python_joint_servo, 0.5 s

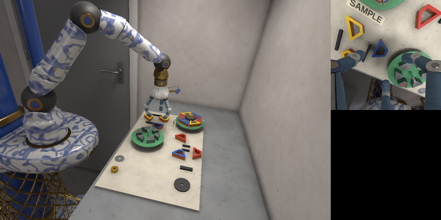R joints -26 28 11 97 -7 55 130, 450 268 108, 0 -1 -100, 0 -100 1, 77, tips 0 -53 147, 37 21 145, -38 22 145. Torso joints 525. Base. Camera 624 -524 561, -15 87 -47, 97 21 8
arm.servo_j([-0.455, 0.492, 0.196, 1.700, -0.118, 0.967, 2.270])
arm.gripper.move(0.077)
arm.move_thumb(0.000, -0.053, 0.147)
arm.move_index(0.037, 0.021, 0.145)
arm.move_middle(-0.038, 0.022, 0.145)
torso.move(0.525)
base.move(0.000, 0.000, 0.000)

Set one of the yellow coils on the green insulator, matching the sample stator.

arm.servo_j([-0.528, 0.658, 0.267, 1.462, -0.186, 1.049, 2.050])
arm.gripper.move(0.046)
arm.move_thumb(0.000, -0.032, 0.134)
arm.move_index(0.025, 0.014, 0.132)
arm.move_middle(-0.026, 0.015, 0.133)
